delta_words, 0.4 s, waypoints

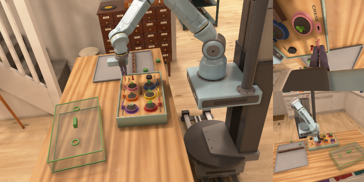R -136 638 1095, 1 100 0, -100 1 1, 4. Base. Camera 760, -6 57 82, 99 11 0

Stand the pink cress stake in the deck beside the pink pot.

R left 3 down 12 near 30 tipaway 0 close 4 B500500500
